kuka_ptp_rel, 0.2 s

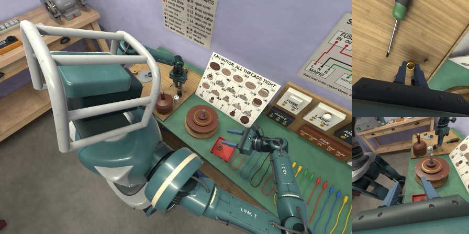R joints 73 75 -90 101 -34 69 -96, 374 -230 211, -17 85 -50, 98 20 0, 55. L joints 89 29 -123 66 -75 59 45, 558 242 54, 0 0 -100, 22 -98 0, 20. Torso joints 452. Base. Camera -10 -288 928, 36 37 -85, 67 -74 -3

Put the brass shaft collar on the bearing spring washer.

R: PTP_REL {A1 0.00, A2 0.04, A3 0.00, A4 0.05, A5 0.00, A6 -0.01, A7 -0.02}
L: PTP_REL {A1 2.25, A2 1.16, A3 0.53, A4 2.19, A5 -0.09, A6 1.79, A7 -2.76}
L: GRIP(10.2)
